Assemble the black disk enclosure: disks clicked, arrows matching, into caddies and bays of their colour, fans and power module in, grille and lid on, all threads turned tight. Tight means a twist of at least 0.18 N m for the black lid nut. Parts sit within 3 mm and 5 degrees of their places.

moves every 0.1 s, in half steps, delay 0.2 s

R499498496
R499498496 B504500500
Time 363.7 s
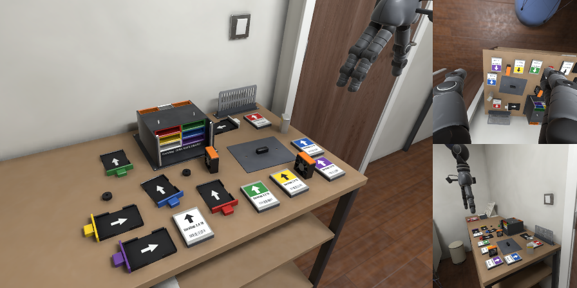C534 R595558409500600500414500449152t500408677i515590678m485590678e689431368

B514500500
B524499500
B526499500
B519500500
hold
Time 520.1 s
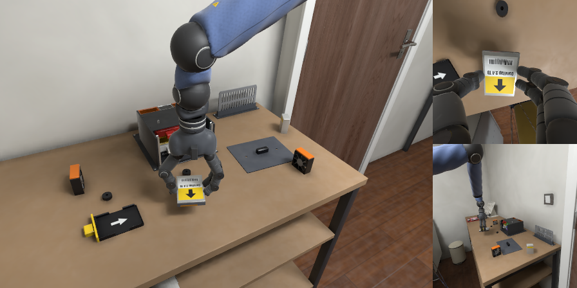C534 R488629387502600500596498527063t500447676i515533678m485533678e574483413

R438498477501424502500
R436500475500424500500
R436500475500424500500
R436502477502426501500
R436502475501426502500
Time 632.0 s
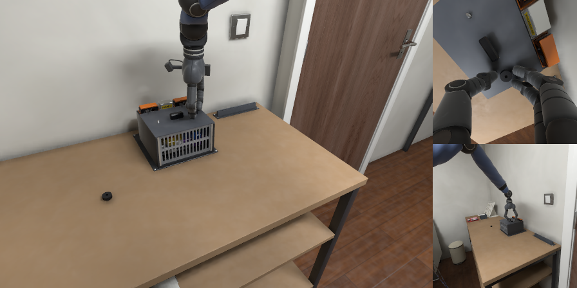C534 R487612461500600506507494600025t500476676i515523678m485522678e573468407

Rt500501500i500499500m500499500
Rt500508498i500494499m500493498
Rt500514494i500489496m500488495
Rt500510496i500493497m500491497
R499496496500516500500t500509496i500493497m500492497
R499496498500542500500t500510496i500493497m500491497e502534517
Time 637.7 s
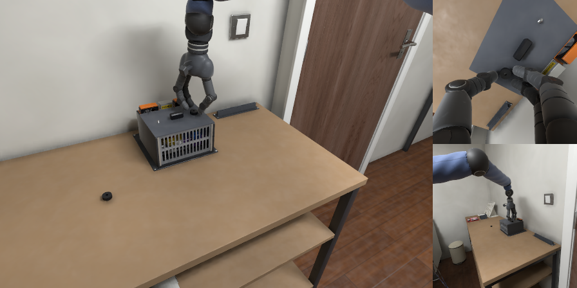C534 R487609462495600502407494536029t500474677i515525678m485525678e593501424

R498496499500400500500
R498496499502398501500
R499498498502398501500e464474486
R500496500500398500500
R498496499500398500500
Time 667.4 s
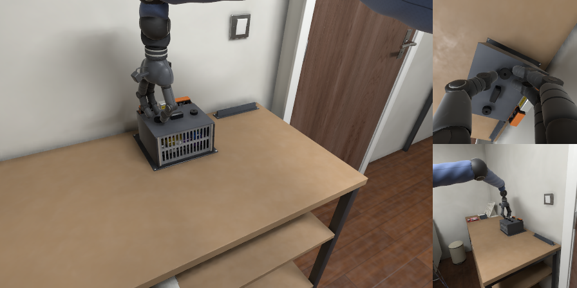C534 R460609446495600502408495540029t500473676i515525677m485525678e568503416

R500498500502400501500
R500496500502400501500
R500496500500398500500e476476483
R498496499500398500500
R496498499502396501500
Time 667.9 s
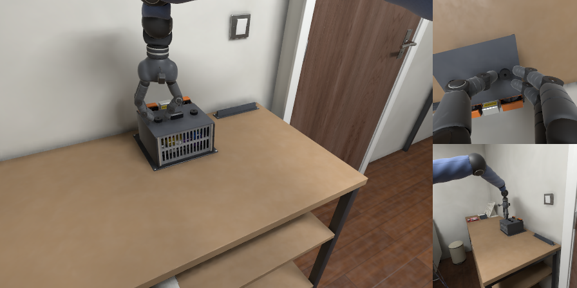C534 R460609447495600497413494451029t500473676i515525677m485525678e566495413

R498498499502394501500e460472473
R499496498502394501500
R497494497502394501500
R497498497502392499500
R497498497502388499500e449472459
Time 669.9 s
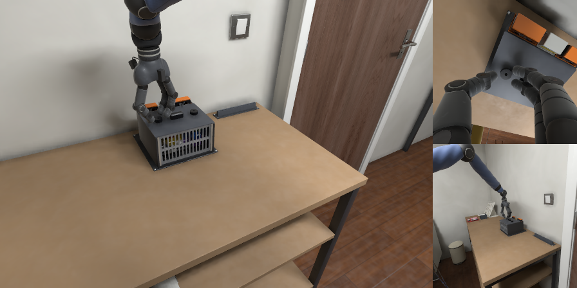C534 R459610446503600505547495588029t500473676i515525677m485525678e548470393

R502506499500424500500
R501506496500464500500e500514506
R499504496
R499500498500500500500
hold
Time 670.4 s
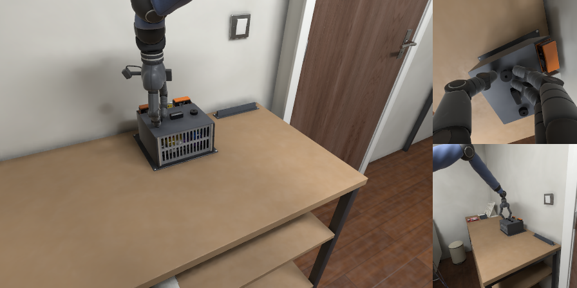C534 R460612446500600506496494600029t500473676i515525677m485525678e550470394

hold
hold
Rt500505500i500496500m500496500
hold
hold
Rt500504500i500496500m500496500
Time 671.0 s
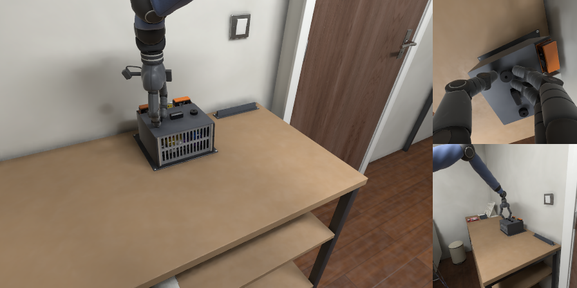C534 R460612446500600506496494600024t500477676i515522677m485522678e550470394

hold
Rt500501500i500501500m500501500
Rt500510496i500494498m500494498
Rt500514494i500491497m500490496
R499498498500518500500t500510496i500494498m500493498
R499496498500544500500t500511496i500494498m500492498e502532517
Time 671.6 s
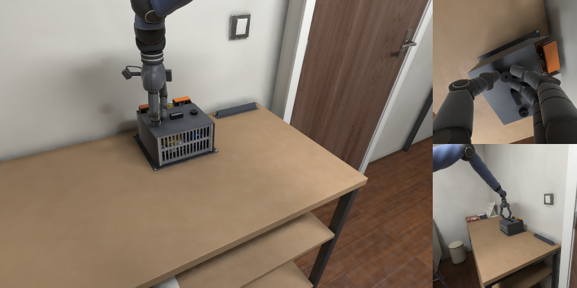C534 R460612446500600506496494600016t500481676i515518677m485519677e550470394

R499496498500572500500t500513495i500493497m500491497
R498498499500594500500t500515494i500491497m500489496
R498496499500606500500t500516493i500490496m500488495
R498496499500610500500t500517492i500489496m500487495
R500496500500610500500t500518492
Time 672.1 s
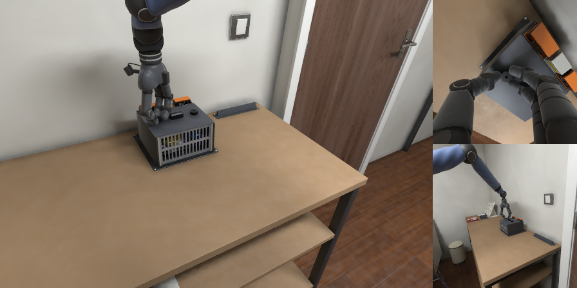C534 R459612446503600505551495586014t500482676i515517677m485518677e551478399

R500496500500610500500t500519492i500487496m500486495
R502498501501610498500
R502496499499610498500
R502496499498610499500t500518492i500489496m500488496
R502498499500608500500t500517493i500490496m500489496
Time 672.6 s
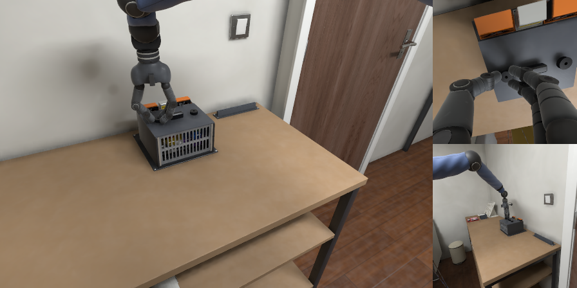C534 R459612447506600500600494503013t500481676i515516677m485517677e552491404

R503496497500606500500t500516494i500491497m500490497
R503496497500606500500t500515494i500492497m500491497
R503498497498606499500t500514494i500493497m500492497
R503498497498604499500t500513495i500494498
R502498494498602499500t500512495i500495498m500493497
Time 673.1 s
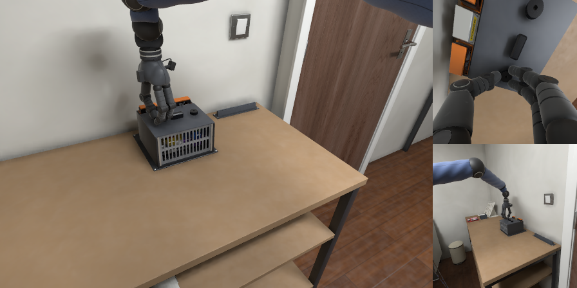C534 R459612447502600495550495414014t500481676i515516677m485517677e557501410

R502496494500602500500t500511496e511530511
R502498494500600500500i500495498
R502496494500598500500t500512495
R502496494498598499500
R500498494498598499500
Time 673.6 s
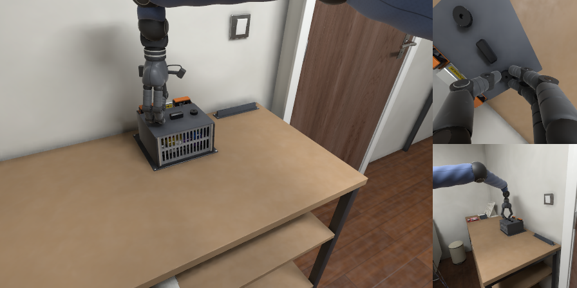C534 R460612447498600495462495408014t500481676i515517677m485518677e564509414

R500496494500596500500t500513495i500492497m500490497
R500496494500596500500t500514495e511524507
R498496493499596502500i500491497
R497496495499594502500m500489496
R497498495500594500500t500513495i500492497m500491497e496514499
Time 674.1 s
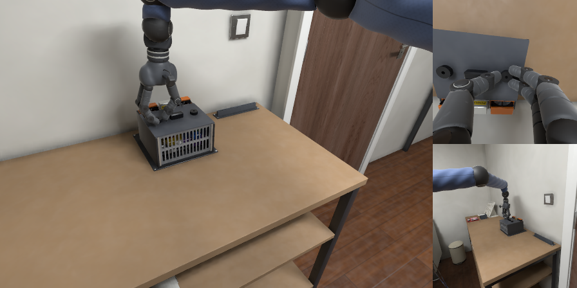C534 R461612447495600498407495463014t500481676i515517677m485518678e569515417

R497496495500596500500t500512495i500493497m500492497
R497496495500596500500t500511496i500494498e493500496
R497498497500596500500m500493497e491498495
R497496497500596500500t500510496e487496494
R497496497500594500500e484490491
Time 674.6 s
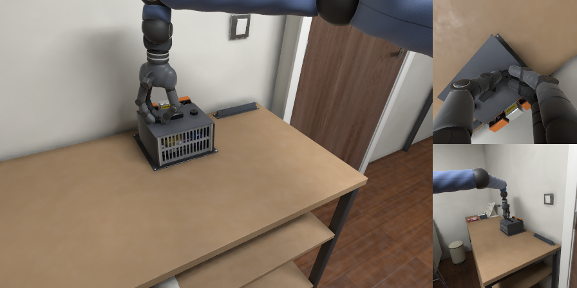C534 R460612446495600503416495554014t500481676i515517677m485518677e569517418

R497498497500594500500i500495498m500494498e480488489
R497496497500596500500e478490488
R498496499500584500500t500512496i500493498m500492498e478494490
R498496499500550500500t500513495m500492497
hold
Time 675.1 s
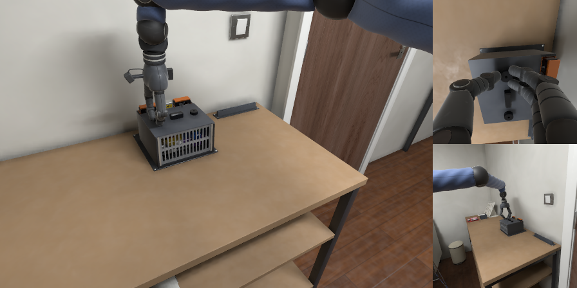C534 R460612446499600505484495599014t500481676i515517677m485518677e565513416

Rt500511496i500494498m500493498
Ri500495498m500494498
hold
Rt500507498i500497499m500496499
R500494500t500502500i500499500m500499500e493486494
R500490500502494501500t500499500i500501500m500501500e495476495
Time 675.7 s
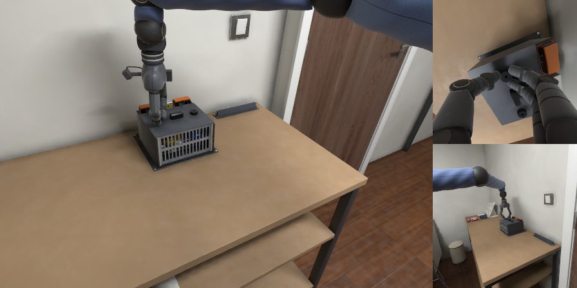C534 R460612446499600505492495600015t500480676i515517677m485518678e565514415

R502486499502482499500t500498500i500503500m500502500e495476495
R502482499502464501500t500497499i500504500m500504500e500486500
R501486498500434500500t500496499i500506500m500506500
R502492499500410500500i500505500
R502494499500400500500t500497500i500504500m500504500
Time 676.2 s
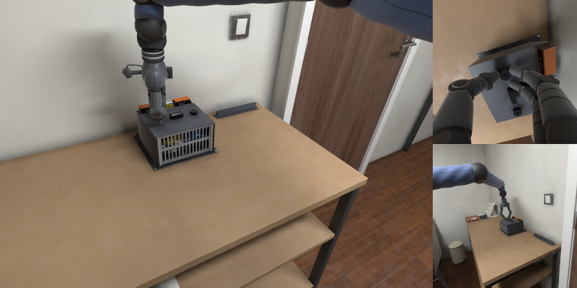C534 R460610446498600505466494594023t500476676i515521677m485522678e566508416

R502494499502398501500e506478500
R501496498502398501500
R501496498500398500500
R498496499500398500500e490478491
R498498499500398500500i500501500
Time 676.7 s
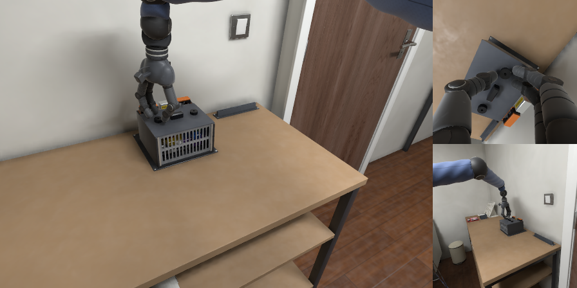C534 R460609446494600502405494529029t500473676i515525678m485525678e569502416

R500498500502400501500
R500496500502400501500
R500496500500398500500e468474479
R497496497500398500500
R497496497502398501500
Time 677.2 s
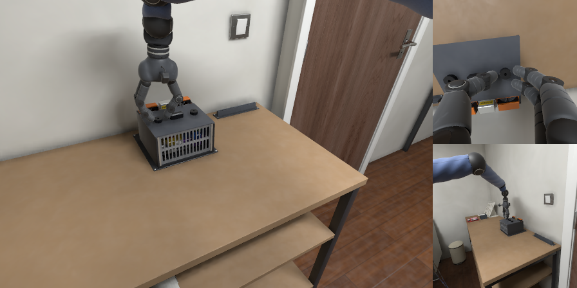C534 R460609447495600497414494449030t500473676i515525678m485525678e565494412

R499498498502396501500e456474470
R498496499502394499500
R497496497502392499500
R497496495502390501500
R497498495500388500500e453470459
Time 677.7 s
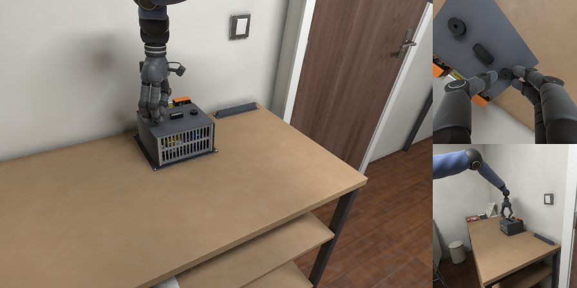C534 R460609447500600494491494401030t500473676i515526678m485525678e556484404

R499498496500390500500
R497496495502394501500
R499496496502400501500
R499496496502402501500e477492479
R499498496500404500500e488506493
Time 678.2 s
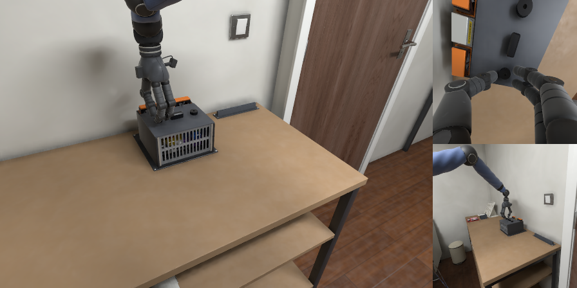C534 R459609447505600497584494446030t500473676i515526678m485525678e546474394

R499498496500402500500e490510497
R499498496502400501500e497502497
R500496494502398501500e499500498
R500496494500398500500e502498499
R502498494500396500500e502498501
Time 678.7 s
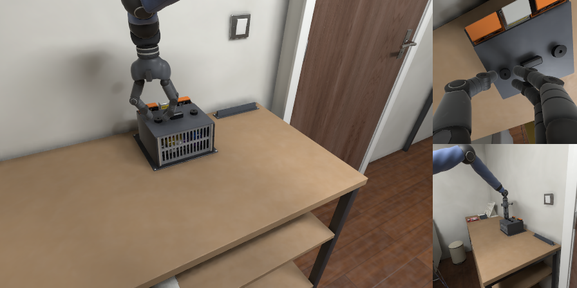C534 R459609447506600501597494523030t500473676i515526678m485525678e546472393

R502500494502394501500e505498503
R502502494502394501500e507500506
R501502496500394500500e508504508
R502504499500398500500e510506511
R502508499500428500500
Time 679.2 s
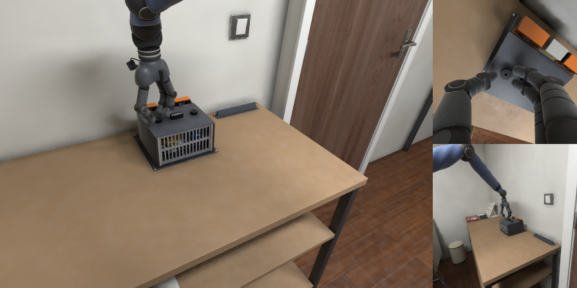C534 R460610446502600506528494596030t500473676i515526678m485525678e549469393

R501508496500468500500e498516506
R499504496
hold
hold
hold
